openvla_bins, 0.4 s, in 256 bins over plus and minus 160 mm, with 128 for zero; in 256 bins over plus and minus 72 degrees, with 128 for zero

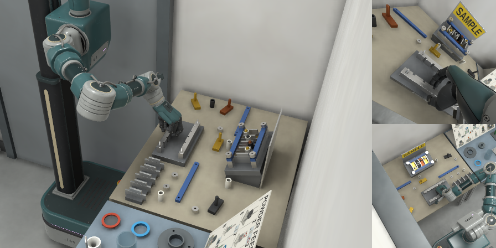R -64 26 1752, -13 76 63, 94 30 -17, 28, tips 15 25 124, 23 68 125, 7 68 125, -10 41 65, -22 40 59. Base. Camera 1170, 5 -78 -63

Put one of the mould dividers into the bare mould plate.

129 97 103 128 128 128 75 128 128 128 128 128 128 128 128 128 128 127 129 128 128 128 128 128 128
